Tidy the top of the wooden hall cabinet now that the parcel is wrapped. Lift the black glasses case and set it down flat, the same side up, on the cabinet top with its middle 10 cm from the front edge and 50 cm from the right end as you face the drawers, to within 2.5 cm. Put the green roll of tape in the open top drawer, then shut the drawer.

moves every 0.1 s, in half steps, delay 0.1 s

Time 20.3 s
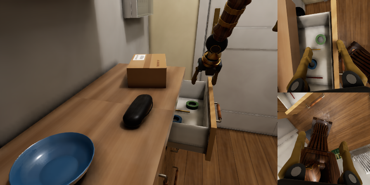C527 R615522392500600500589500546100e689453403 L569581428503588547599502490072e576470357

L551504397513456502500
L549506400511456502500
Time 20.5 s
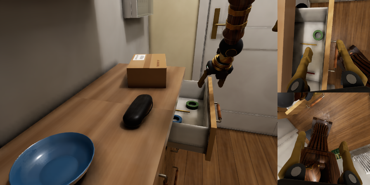C527 R615522392500600500589500546100e689453403 L573581419496586550600502504072e565469351

L550510412511458502500
L546518426511458502500
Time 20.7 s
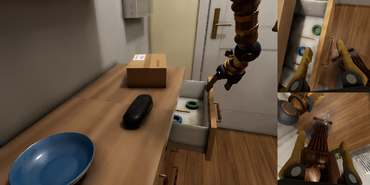C527 R615522391500600500589500546100e689453403 L578582411489584553598502517072e557471347

L540540452511460502500
L536560477511460502500
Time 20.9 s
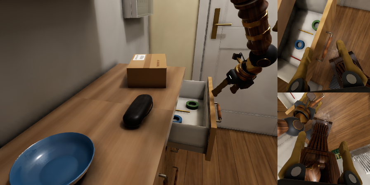C527 R615522391500600500589500546100e689453403 L582583405481582554595502530072e556475347

L530576502511464502500
L522578515511466502500
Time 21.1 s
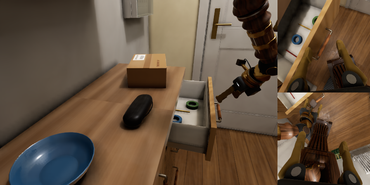C527 R615522391500600500589500546100e689453403 L585589404474580554591501541072e558482352

L500558519510470503500
L478534516508474506500e510558516
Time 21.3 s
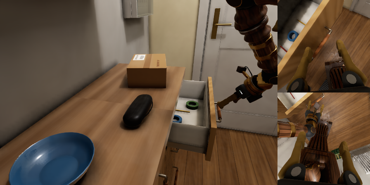C527 R615522392500600500589500546100e689453403 L586596406468578554586500551072e562490357

L453512517506474506500
L436504516507470508500
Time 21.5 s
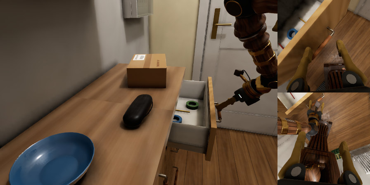C527 R615521392500600500589500546100e689453403 L584599407463576553582500557072e564495359

L418500520508464510500
L404500523508460512500
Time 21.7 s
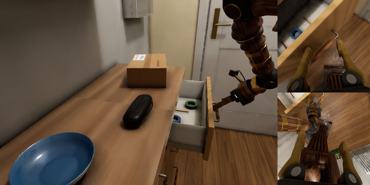C527 R615522391500600500589500546100e689453403 L578599409456574550576501565072e563497359

L397498526508458512500
L396498524510458511500
